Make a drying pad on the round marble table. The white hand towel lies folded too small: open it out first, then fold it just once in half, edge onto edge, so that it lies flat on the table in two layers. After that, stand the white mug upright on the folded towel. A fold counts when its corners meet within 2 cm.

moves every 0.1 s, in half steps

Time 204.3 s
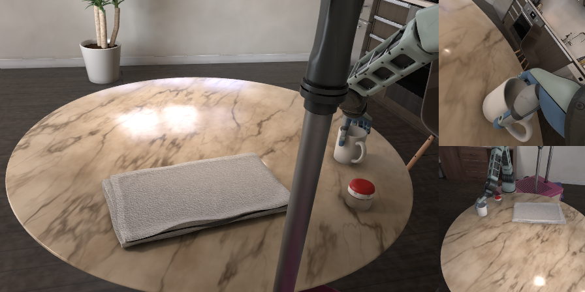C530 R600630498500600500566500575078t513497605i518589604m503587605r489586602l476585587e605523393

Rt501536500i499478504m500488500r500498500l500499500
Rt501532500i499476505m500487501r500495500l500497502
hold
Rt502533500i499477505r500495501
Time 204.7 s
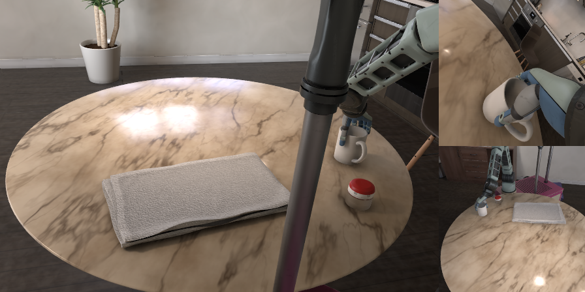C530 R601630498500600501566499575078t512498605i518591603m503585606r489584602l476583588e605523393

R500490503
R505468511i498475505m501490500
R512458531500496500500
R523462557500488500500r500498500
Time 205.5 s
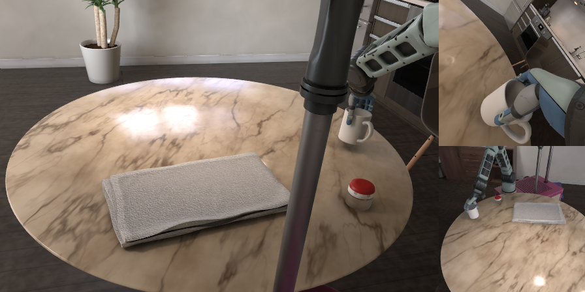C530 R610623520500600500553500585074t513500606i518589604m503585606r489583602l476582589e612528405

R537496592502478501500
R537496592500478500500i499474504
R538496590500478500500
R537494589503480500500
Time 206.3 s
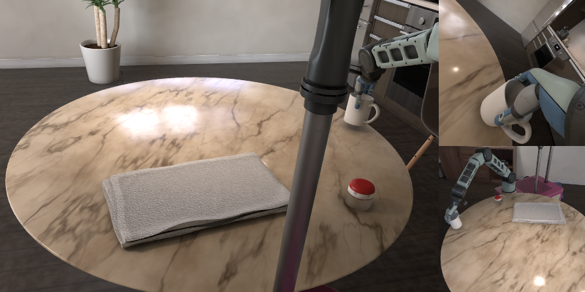C530 R623625554500600500529501596074t513500606i519588605m503584606r490583603l476582589e629549429

R503524510
R500518503
R500512500t500516501i498488503m501494500r500498500
R501512498t500501500i500501500m500501500r500501500
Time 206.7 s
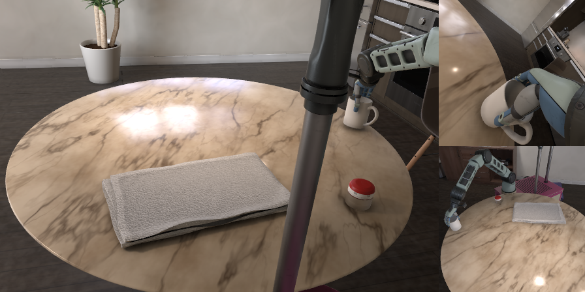C530 R624629556500600501528500596075t513498605i519587605m503584606r490582603l476582589e629551431

R502512497t500500501i500502499m500502500r500502500l500501499
Rt500500501i500502500m500504500r500504500l500502499
Rt500500501i500502499m500505499r500505500l500504498
Rt500499500i500504498m500505499r500506499l500506497
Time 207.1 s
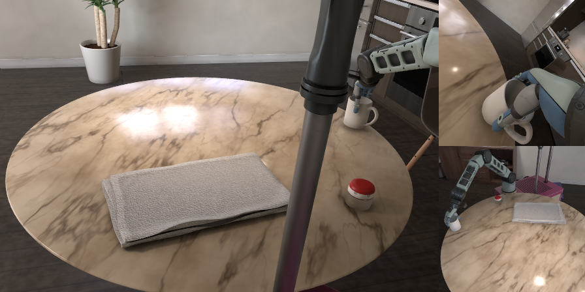C530 R624630556500600500528500596081t513491604i519592603m503587606r490586603l476584588e629551431

Rt500497499i499502499m500503499r500505499l500505497
R500500497t499496498m500502499
Rt499496498i499499500r500502499
Rt499498499l500502499
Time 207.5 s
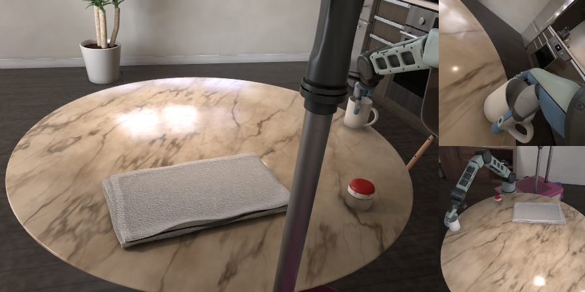C530 R624630556500600500528500596081t513488602i518594602m503591605r490591602l476588586e629551431

Rt500499500i499499500
hold
Ri500499500
hold
hold
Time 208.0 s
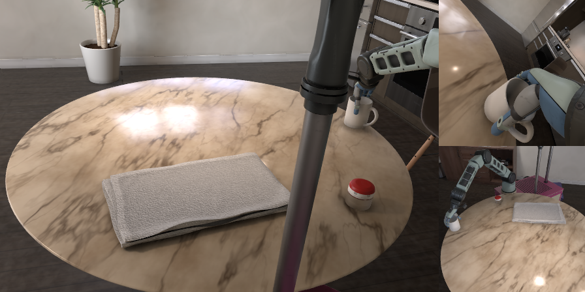C530 R624630556500600500528500596081t513487602i518592602m503591605r490592601l476590585e629551431

R498472499
R497446498
R492432491i500499501
R480434480500496500500
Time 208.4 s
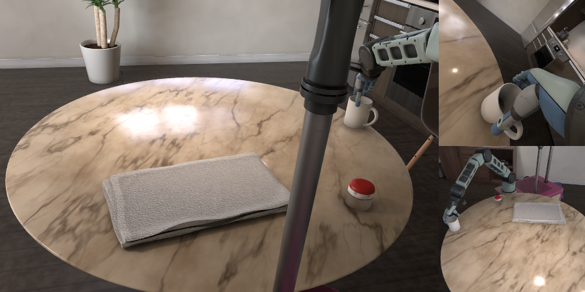C530 R623623556500600500528500596081t513487602i518592602m503591605r490592601l476590585e629548429

R455444460500490500500
R434464442500486500500
R421478432500486500500
R417486427500486500500e482456447
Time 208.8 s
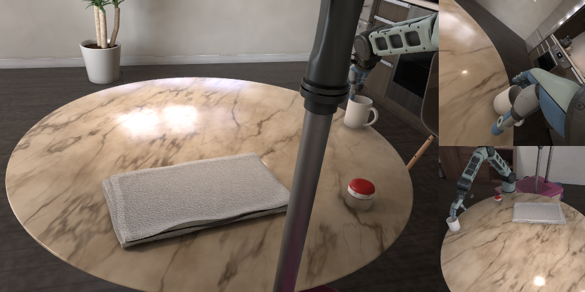C530 R610613544500600500519500598081t513487602i518591603m503591605r490592601l476590585e625539419

R416494426500486500500
R419502428500486500500
R414508427500486500500
R418512430500486500500
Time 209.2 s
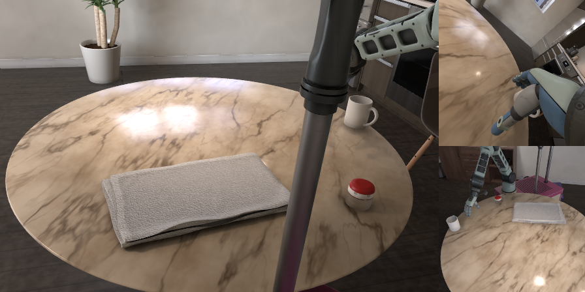C530 R594613530500600500510499600081t513487602i518591603m503591605r490592601l476590585e619530408

R419512428499486502500
R419512428499488502500
R418512430500488500500
R418512430500486500500
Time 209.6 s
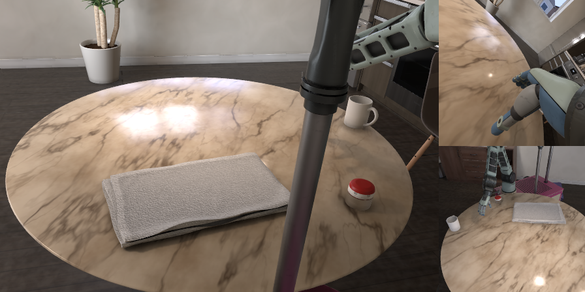C530 R573617513500600500499500600081t513487602i518591603m503591605r490592601l476590585e613525399

R417512427500486500500
R416512426500486500500
R416512428500486500500
R418512430500488500500
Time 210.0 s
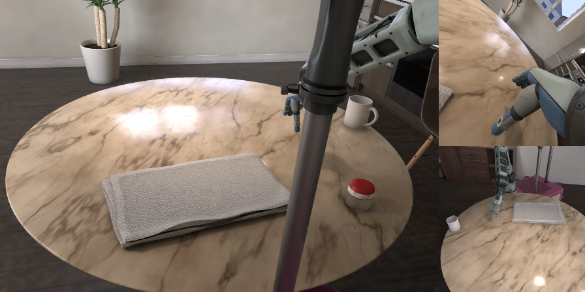C530 R557620499500600501489499599081t513487602i518591603m503591605r490592601l476590585e606522392

R419514428500488500500e480494480
R417514427500486500500e480494483
R419512428500486500500
R414512427500486500500
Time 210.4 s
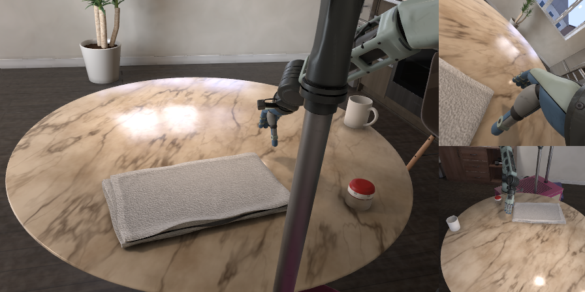C530 R537624481500600501478499597081t513487602i518591603m503591605r490592601l476590585e601521387

R418512430500486500500
R419514428497486500500
R419514428497488500500
R419514431500488500500
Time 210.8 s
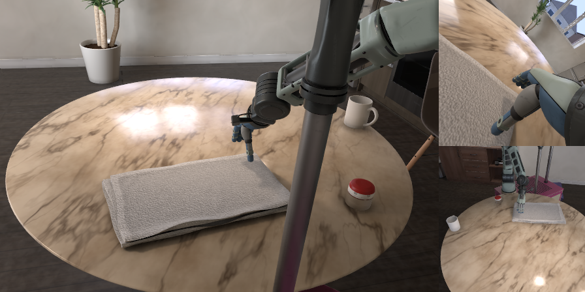C530 R519627466500600500468500595081t513487602i518591603m503591605r490592601l476590585e594521385

R421514432502486501500
R429514438500488500500
R442516447500492500500
R454520458500492500500
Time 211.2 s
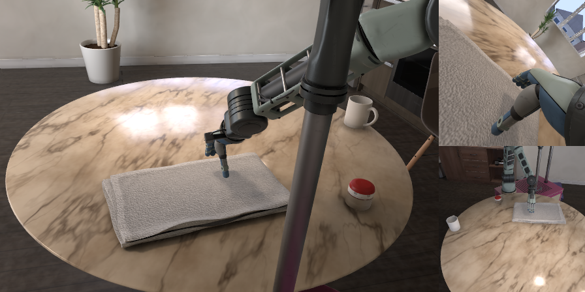C530 R505630454500600500461500592081t513487602i518591603m503591605r490592601l476590585e587522384

R462524464500492500500
R464526468500494500500
R468524472500496500500
R477520478500496500500
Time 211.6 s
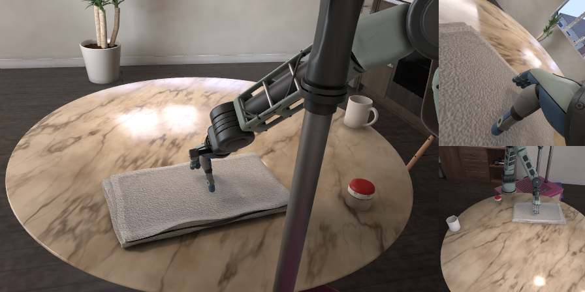C530 R496636446500600500456500590081t513487602i518591603m503591605r490592601l476590585e581524385

R488510486
R495502494
hold
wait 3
R501498498
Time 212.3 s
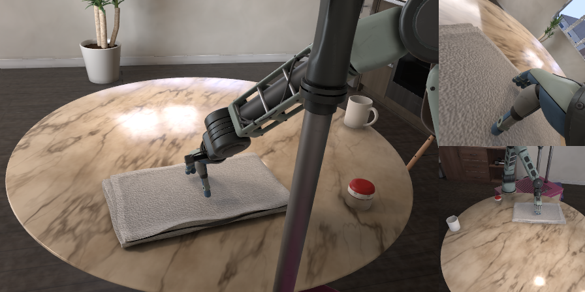C530 R493638444500600500455500589081t513487602i518591603m503591605r490592601l476590585e579525385

R503498500
hold
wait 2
R500500497
R500506497
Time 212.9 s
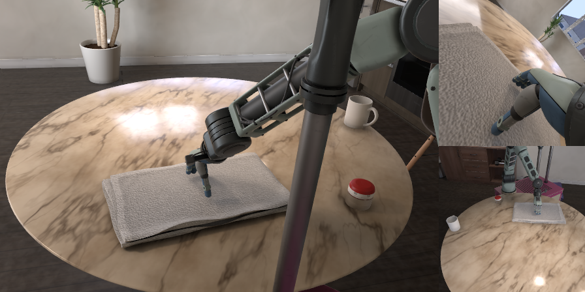C530 R494638444500600500455500589081t513487602i518591603m503591605r490592601l476590585e580525385

R501510498
R501508498
R500508500
R500510500
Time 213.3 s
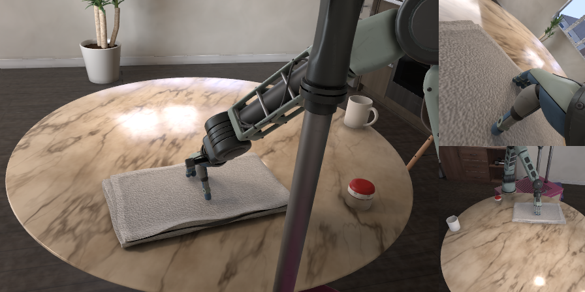C530 R494640444500600500455500589081t513487602i518591603m503591605r490592601l476590585e578526386

R501508498
R500504497m500501500
R500502497
R501502498
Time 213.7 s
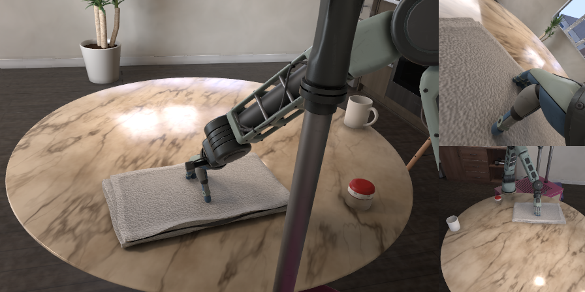C530 R494642444500600500455500589081t513487602i518591603m503591605r490592601l476590585e577526386

R501504498
R498504499m501501499
R498504499
R501504498
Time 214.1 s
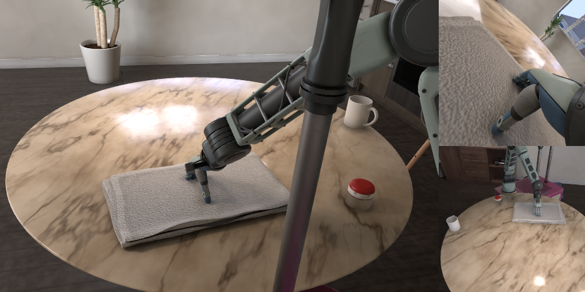C530 R494643444500600500455500589081t513487602i518591603m503591604r490592601l476590585e577526386

R501504498
R498498499t500500499
hold
hold
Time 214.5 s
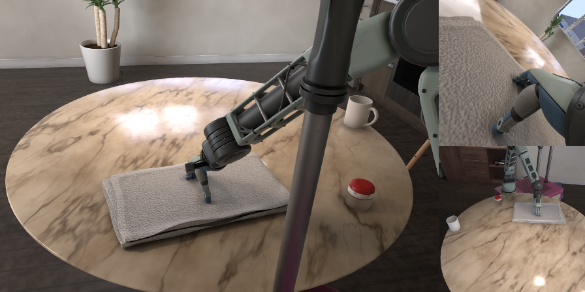C530 R494643444500600501455500589081t512487602i518591603m504592604r490592601l476590585e577526386

R501500498
hold
Rt501501501m500501501
R499500502t501497498i500505498m500505498r500504498l500503498
R493502510t501496498m500506498
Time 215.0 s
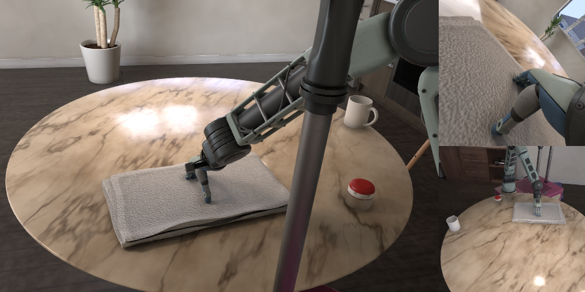C530 R494643444500600501455500589081t513486601i518592603m504592604r490593601l476590584e577526387

R486504519499498502500i500506497m500506497l500503498
R476502529499496502500t500497499m500504498
R468500536500494500500t500499499l500501499
R468500541500494500500
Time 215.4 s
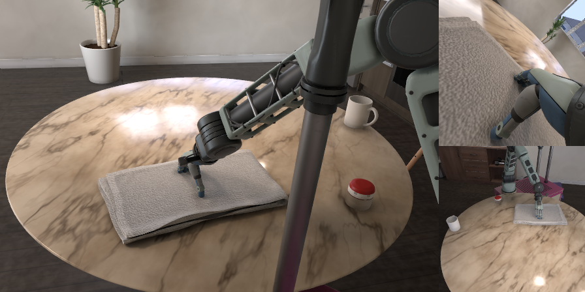C530 R488643451500600500452500588081t513482599i518597600m504597601r490596599l476593583e575529392

R465500544500494500500i501500499l500501499
R464500546500492500500t500502501i500496502m499500500r500495502l500497502
R465500544500492500500t500509504i500492503m500497501r500495503l500496502
R465500544500492500500t500518505i500488504m500495501
